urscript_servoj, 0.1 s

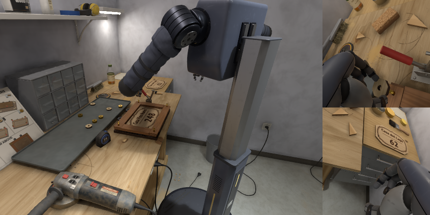R joints 39 85 -74 105 57 -23 27, 452 -430 163, 0 0 -100, 98 20 0, 18, tips 15 24 125, 15 69 126, 6 44 74, -9 40 66, -21 39 60. L joints 37 17 -57 82 15 -64 44, 586 49 111, 0 0 -100, -98 17 0, 17, tips 15 -25 124, 15 -69 126, 7 -45 63, -10 -43 56, -22 -41 51. Torso joints 940. Base. Camera -380 701 586, 66 -60 -45, -66 -75 4
servoj([0.6883, 1.4785, -1.2910, 1.8280, 0.9877, -0.3997, 0.4703]) # right
rq_move(208) # right
set_thumb([0.015, 0.024, 0.125]) # right
set_index([0.015, 0.069, 0.126]) # right
set_middle([0.006, 0.044, 0.074]) # right
set_ring([-0.009, 0.040, 0.066]) # right
set_little([-0.021, 0.039, 0.060]) # right
servoj([0.6484, 0.3036, -0.9912, 1.4398, 0.2573, -1.1117, 0.7735]) # left
rq_move(209) # left
set_thumb([0.015, -0.025, 0.124]) # left
set_index([0.015, -0.069, 0.126]) # left
set_middle([0.007, -0.045, 0.063]) # left
set_ring([-0.010, -0.043, 0.056]) # left
set_little([-0.022, -0.041, 0.051]) # left
set_torso([0.940])
set_base([0.000, 0.000, 0.0000])

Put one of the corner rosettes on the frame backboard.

set_thumb([0.015, 0.025, 0.125]) # right
set_middle([0.006, 0.044, 0.075]) # right
set_little([-0.021, 0.039, 0.059]) # right
servoj([0.6400, 0.2980, -0.9942, 1.4227, 0.2474, -1.0953, 0.7768]) # left
rq_move(249) # left
set_thumb([0.016, -0.036, 0.122]) # left
set_index([0.016, -0.058, 0.123]) # left
set_little([-0.021, -0.041, 0.051]) # left
set_base([0.000, 0.000, -0.0001])
